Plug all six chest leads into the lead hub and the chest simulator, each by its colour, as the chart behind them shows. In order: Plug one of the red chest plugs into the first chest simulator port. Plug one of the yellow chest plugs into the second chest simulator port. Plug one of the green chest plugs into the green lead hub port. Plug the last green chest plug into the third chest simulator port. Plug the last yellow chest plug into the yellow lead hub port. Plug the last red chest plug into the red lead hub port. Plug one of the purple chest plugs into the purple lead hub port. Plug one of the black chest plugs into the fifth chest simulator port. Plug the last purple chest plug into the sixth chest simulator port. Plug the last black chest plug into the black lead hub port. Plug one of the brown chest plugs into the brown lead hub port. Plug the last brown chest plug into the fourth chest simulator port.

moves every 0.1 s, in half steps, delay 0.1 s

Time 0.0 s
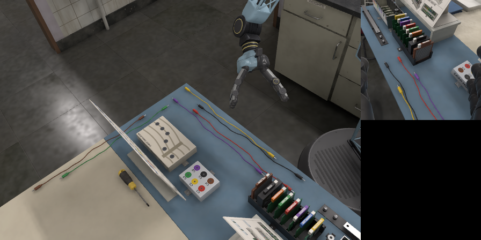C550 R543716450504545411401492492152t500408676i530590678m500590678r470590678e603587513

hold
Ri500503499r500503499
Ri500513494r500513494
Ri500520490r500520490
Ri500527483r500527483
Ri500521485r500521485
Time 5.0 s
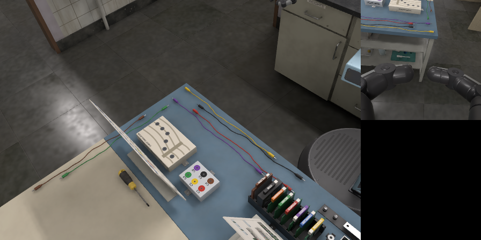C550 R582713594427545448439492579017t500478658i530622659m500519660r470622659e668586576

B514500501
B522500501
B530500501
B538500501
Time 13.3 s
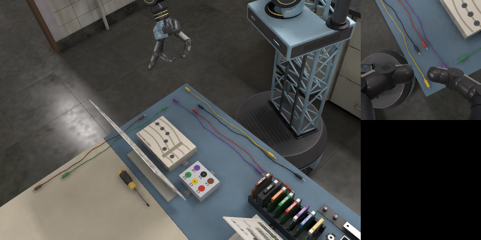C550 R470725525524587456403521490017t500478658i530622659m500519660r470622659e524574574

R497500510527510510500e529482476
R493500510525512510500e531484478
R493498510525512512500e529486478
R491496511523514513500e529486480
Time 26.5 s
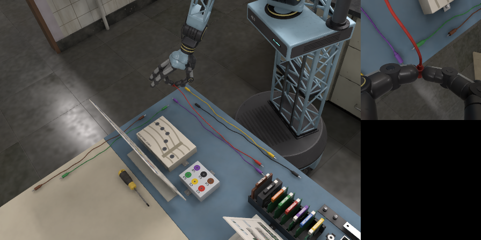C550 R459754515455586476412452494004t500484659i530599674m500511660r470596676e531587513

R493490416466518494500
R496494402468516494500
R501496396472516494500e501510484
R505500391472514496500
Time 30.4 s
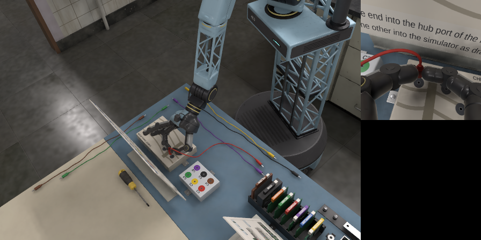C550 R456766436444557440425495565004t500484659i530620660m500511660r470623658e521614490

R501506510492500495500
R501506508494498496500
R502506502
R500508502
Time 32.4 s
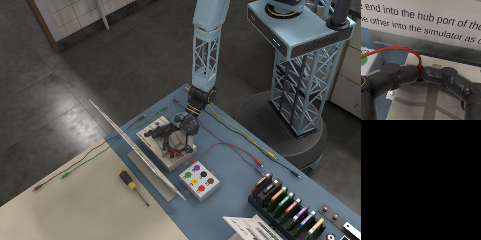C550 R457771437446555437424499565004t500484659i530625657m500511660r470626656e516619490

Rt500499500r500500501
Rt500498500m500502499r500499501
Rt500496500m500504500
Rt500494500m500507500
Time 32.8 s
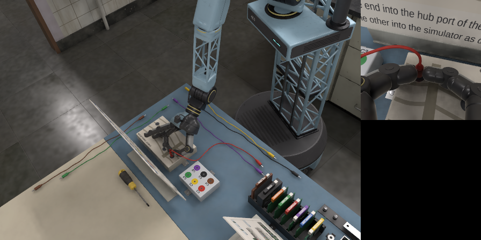C550 R456771437445555437424499565007t500483658i530624658m500513660r470625657e516619490

Rt500496500i500501499r500501499
Rr500501499
Rt500500499r500502498
hold
R500502500500502496500
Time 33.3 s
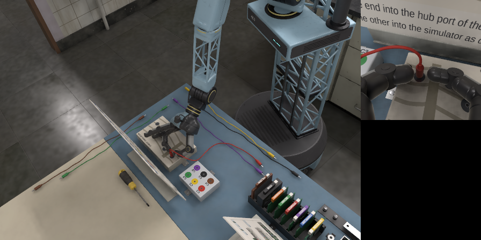C550 R457771437446555437424499565017t500478658i530624657m500519660r470626656e516619490

R500502500508502494500
R498504498517500489500
R498502496525502486500r500502498
R496498494527502486500e538470494
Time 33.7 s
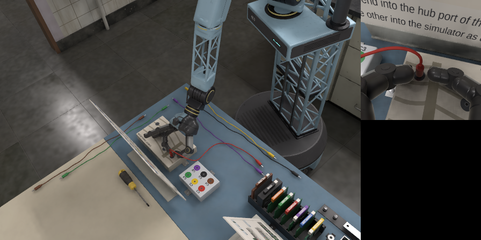C550 R456772437449566445424496565017t500479658i530625657m500519660r470626655e520615490

R500498494525502488500r500499501
R498498496521502491500
R498498498r500498502
Rr500499501
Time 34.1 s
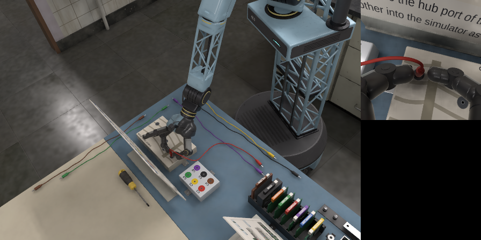C550 R456772436453576455425492565017t500479657i530625657m500519660r470625656e525611489

R502500498502500500500
hold
hold
R500500502
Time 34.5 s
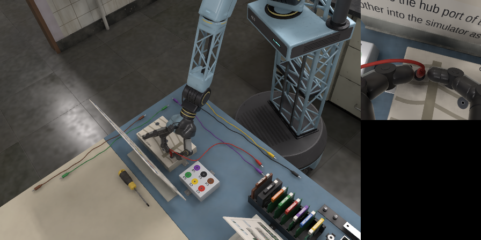C550 R456772436453576456425491565017t500479657i530625657m500519660r470625657e526611489

R498500502
Rt500503501m500496500
Rt500505501m500495500
R500500500t500505500m500495500
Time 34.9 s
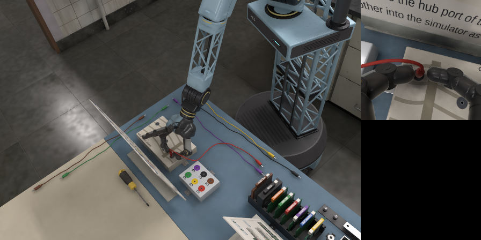C550 R456772436453576456425491565014t500480658i530625657m500517660r470625657e525611489

Rt500504500m500495500
Rt500499499m500499499
Rt500503497i500497503m500492495r500498502
Rt500508495i500493506m500485491r500494505
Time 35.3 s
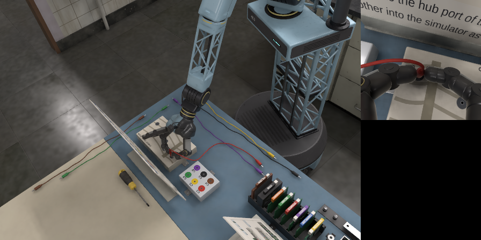C550 R456772436453576456425491565008t500482658i530624657m500514660r470625657e525611489

Rt500512493i500493506m500481488r500491508
Ri500492506m500483490r500492507
Rt500513493i500492506m500482490r500492506
Ri500492506r500492506
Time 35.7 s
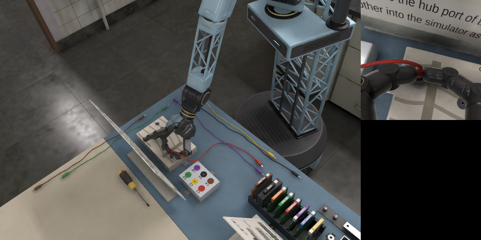C550 R456772436453576456425491565005t500483657i530615665m500512659r470614666e525611489

Ri500492505
Ri500492505r500498501
Ri500493504
Ri500493504
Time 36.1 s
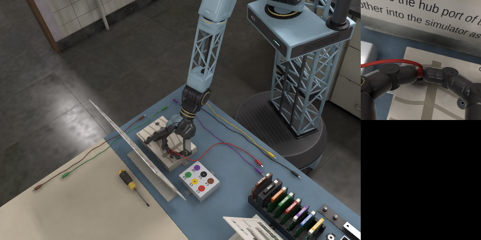C550 R456772436453576456425491565005t500484657i530606671m500512659r470608671e525611489

hold
Ri500495502
hold
Ri500497501
Ri500512493r500509494
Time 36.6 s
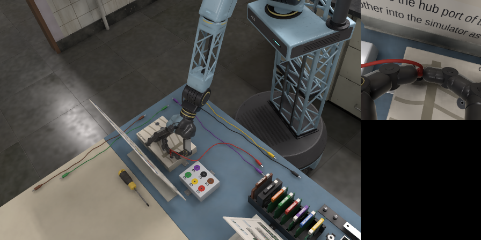C550 R456772436453576456425491565005t500483658i530598675m500512659r470606672e526611488

hold
Ri500512493r500510493
Ri500512492r500511491
Ri500511492r500506495
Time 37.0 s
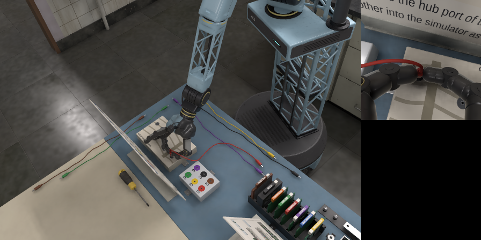C550 R456772436453576456425491565005t500484658i530611668m500512659r470615665e526611488

Ri500511491
Ri500509492r500502499
hold
hold
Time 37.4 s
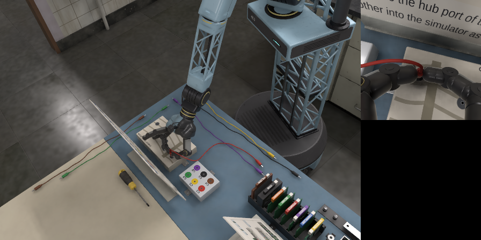C550 R456772436453576456425491565005t500484658i530624657m500512659r470617663e525611489

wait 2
R500500502
R500506502
R500510502
R500516502
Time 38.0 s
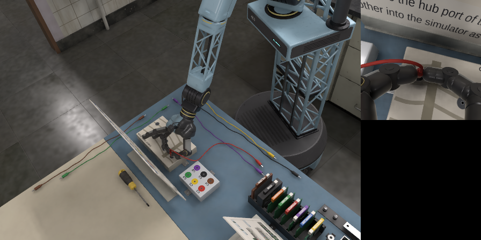C550 R456772436453576455425491565005t500484657i530625656m500512659r470619662e525612488

R500520502
R500520502
R500522502
Rr500496504
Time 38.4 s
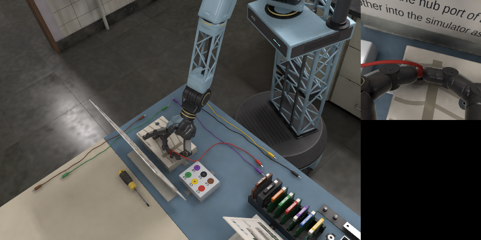C550 R456774436453576455425491565005t500484657i530625656m500512659r470619662e525613488

hold
hold
R500510502r500495504
R500506502r500494504
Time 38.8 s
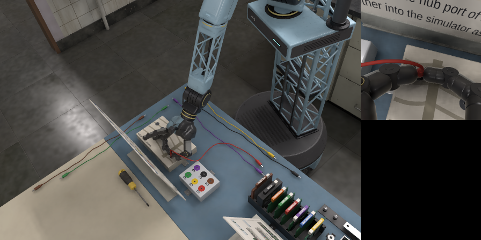C550 R456774436452576456425491565005t500484657i530625656m500512659r470618663e525613487

R500502500
R500498500r500496503
hold
hold
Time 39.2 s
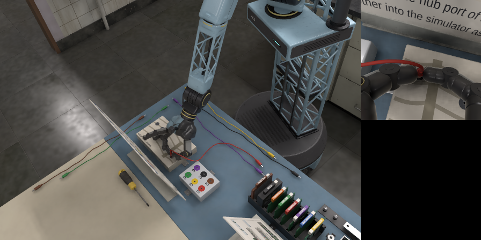C550 R456774436453576456425491565005t500484657i530625656m500512659r470616664e525613488

Rt500509495m500486493r500498501
Rt500503499m500495498r500499500
Rt500499500m500499500r500501500
Rm500500499r500499501
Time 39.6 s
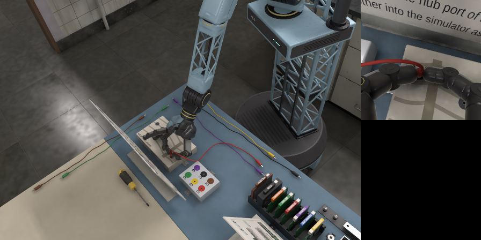C550 R456773436453576456425491565006t500483658i530625656m500513660r470616664e525613488

Rt500499499m500500499
Rm500500499r500499501
Rt500497500m500502500
Rt500495500m500504500
Rt500496500
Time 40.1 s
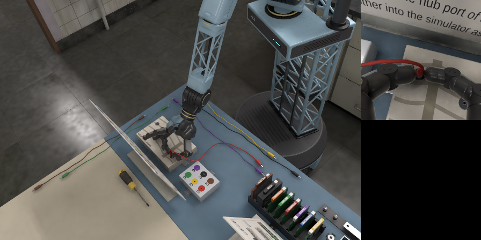C550 R456773436453576456425491565013t500480657i530625656m500516660r470617664e525613488

Rt500499500
R500498502
R507490512494500504500
R515484519489498509500m500499500
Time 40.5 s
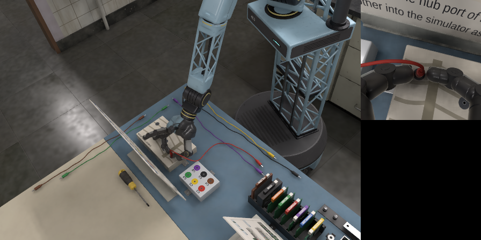C550 R456773436452576456425491565016t500478657i530625656m500518660r470616664e525612488

R519480523487498511500m500501500r500503498
R517482523489498509500i500500501r500506495
R513488513492500506500r500507494
R504494506496500502500i500499501
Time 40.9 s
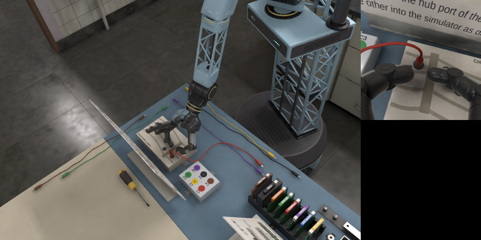C550 R460769441448568449425491565017t500479657i530626656m500519660r470621660e526610489

Rr500503497
Rr500502498
R502498502
R517480515506496494500
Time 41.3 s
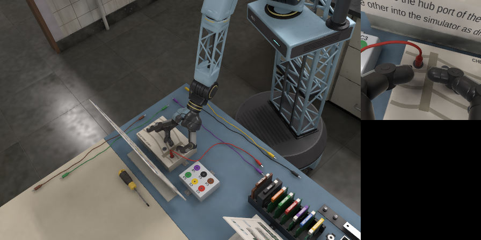C550 R460769441448568448425491565017t500479657i530625657m500519660r470624657e526610489

R532460534513490487500
R539446552517484483500
R540448556519480479500
R531462548517482481500e488440591
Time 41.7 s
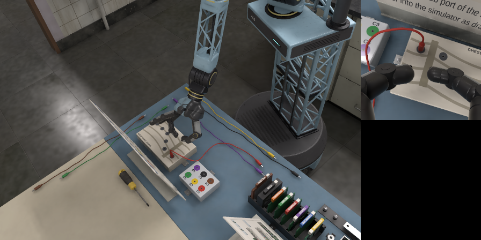C550 R467760449458577451419493558017t500479657i530625656m500519660r470624657e527599499

R521476541515484483500e483462573
R516486535513486485500e467474576
R508488536511486487500e457480585
R506490534509488489500
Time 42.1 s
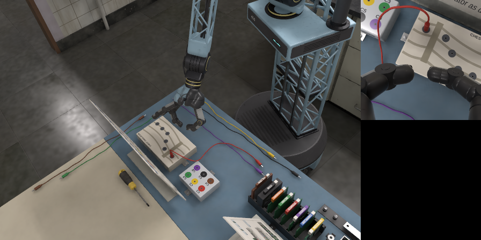C550 R472755458474586456412497547017t500479657i530625656m500519660r470624657e522588520

R506494528507488490500
R506498526507490490500
R502498528507490492500
R504496526505488492500
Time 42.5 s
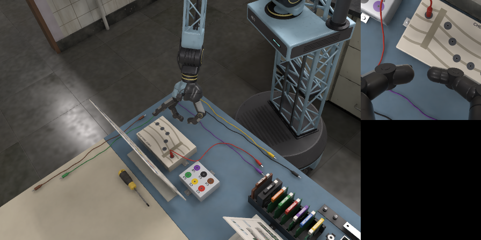C550 R474754464482590460408500540017t500479657i530625656m500519660r470624657e514588534

R504498526505488492500
R500500530508488494500
R500502530508488494500
R502504528506486494500
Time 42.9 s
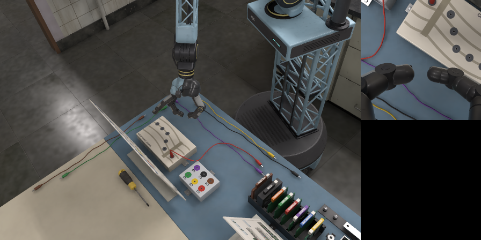C550 R474754469489592463406502533017t500479657i530625656m500519660r470624657e506590547

R500504532505486492500e457528575
R501506544509482491500e463528575
R502508560514474493500e463530582
R499510574516468495500e471528580
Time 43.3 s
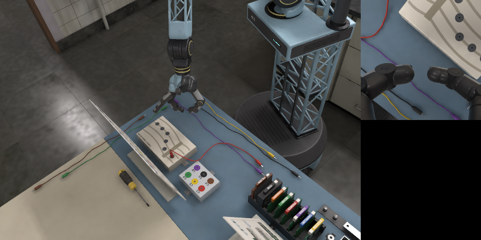C550 R475755478498595468402505521017t500479657i530625656m500519660r470624657e498595562

R497512580516466499500e482520563
R501514576518466503500
R501512574519466509500
R500510570521470513500
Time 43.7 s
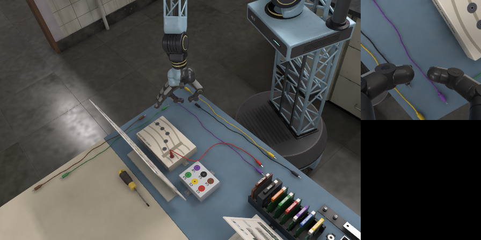C550 R475758495503598480400503496017t500479657i530625656m500519660r470624657e494598576

R502510566521472515500
R500510562523474517500e529468454
R500510560525474518500e532470440
R500510556525476520500e535470424
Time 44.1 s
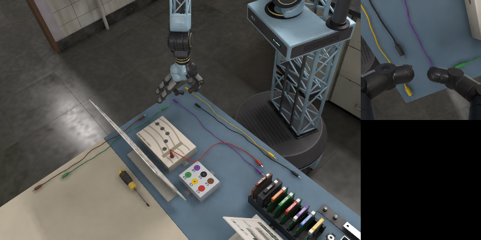C550 R474760511493600497404493472017t500479657i530625656m500519660r470624657e501591568

R501512554527478520500e535478416
R501516552527480520500e527488414
R501518552529482520500e517500421
R501522550529482522500e501514428
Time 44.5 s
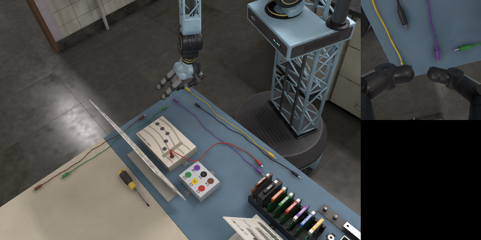C550 R474764523479597513411487456017t500479657i530625656m500519660r470624657e506588552

R499530548531482522500
R501538544529484520500
R503544540529486518500
R502544534527488514500
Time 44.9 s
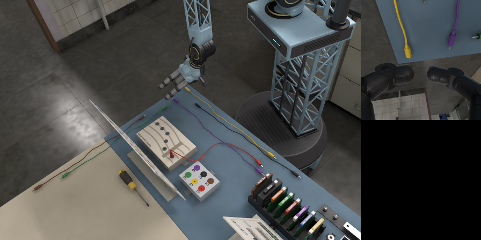C550 R474771534463588529420486442017t500479657i530625656m500519660r470624657e501597540

R500542528521490513500
R499530518513494509500
hold
R502502502
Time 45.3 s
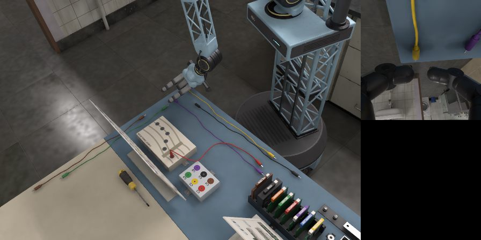C550 R473777538456583536424487437017t500479657i530625656m500519660r470624657e496606533

hold
R500500500502500500500
R500500500
R502504500
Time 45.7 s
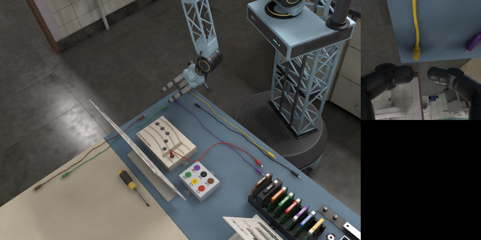C550 R473777538456582536424487436017t500479657i530625656m500519660r470624657e496606532

R504524498500502500500
R504540496
R504540496
R502526500
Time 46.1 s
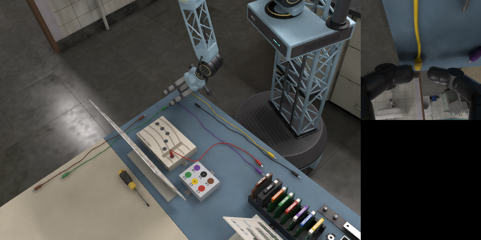C550 R474783538457582537423488437017t500479657i530625656m500519660r470624657e493611530

R502512502
R500504500
Rt500500501
hold
Rt500501501m500498500
Rt500504501m500495500
R500502498
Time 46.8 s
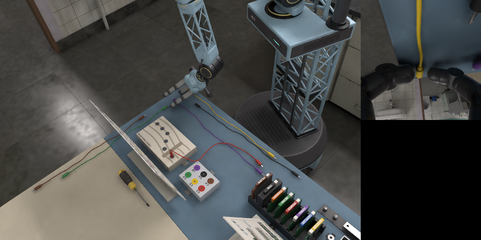C550 R474785538457582537423488437015t500480657i530625656m500518660r470624657e491614529

Rt500504500m500495500
R500502500t500503500m500495500
Rt500503500m500495500
Rt500500501m500499500
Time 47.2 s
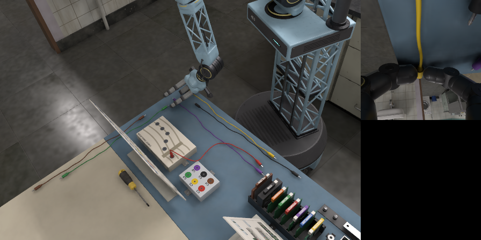C550 R474785538457582537423488437005t500484657i530625656m500513660r470624657e491614529

Rt500503498i500497503m500493496r500497503
Rt500507495i500493506m500485491r500493506
Rt500511493i500493506m500480487r500493506
Ri500492506r500492506
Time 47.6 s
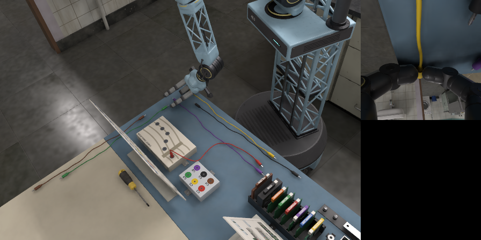C550 R474785538457582537423488437004t500484657i530622659m500512660r470622659e491614529

Rt500513493i500492506m500479487r500492506
Ri500492506r500492506
Ri500492505r500492505
Ri500492505r500492505
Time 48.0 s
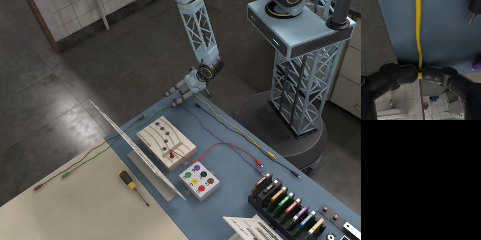C550 R474785538456582537423487437004t500484658i530615665m500511660r470612667e491614529

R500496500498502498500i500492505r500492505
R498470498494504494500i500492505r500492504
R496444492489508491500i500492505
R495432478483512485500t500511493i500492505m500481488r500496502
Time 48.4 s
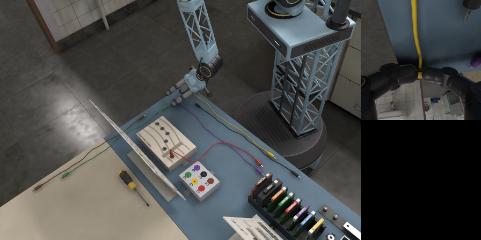C550 R474783537458584535422487438004t500484658i530608669m500511660r470602673e492611532

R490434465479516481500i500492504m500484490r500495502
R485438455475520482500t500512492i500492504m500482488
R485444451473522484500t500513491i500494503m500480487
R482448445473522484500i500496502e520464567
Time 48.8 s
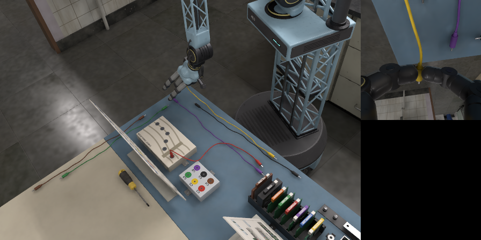C550 R472768529473593525413488452004t500484658i530597675m500511660r470595676e505591545

R480454439475522484500e507478572
R480460437473524486500e496492566
R480464431473524488500e492498557
R479470425473524492500e487506545
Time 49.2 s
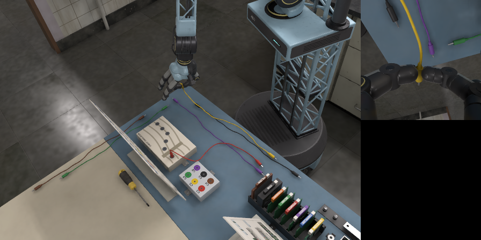C550 R469758515486598510405489470004t500484658i530595676m500511660r470595676e505588558

R479478421474526494500e484512533
R479484419472526496500e485512519
R479488417470526498500
R479490417470524500500
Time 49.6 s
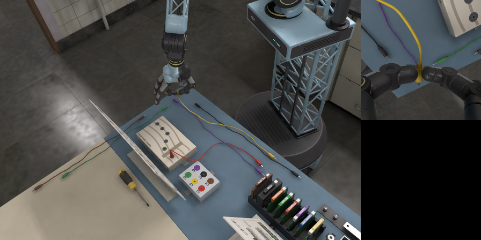C550 R465754500490599496401489487004t500484658i530595676m500511660r470595676e503590562

R479494417470524502500
R481494419470522504500
R483494421470520506500
R484496431470518508500
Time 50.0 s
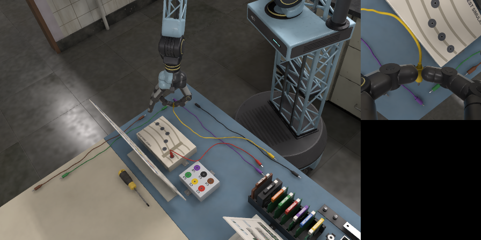C550 R460753480486596475401488510004t500484658i530595676m500511660r470595676e502591555

R486498439472516508500
R488498443474516506500
R487500447476514506500
R487502449474514508500
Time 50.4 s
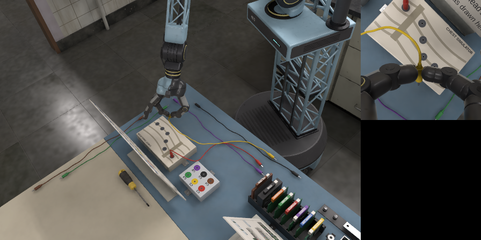C550 R457752467478589460404487524004t500484658i530595676m500511660r470595676e506591542

R487504447472516508500
R486508441468516508500
R480516445466516508500
R479522451467516510500
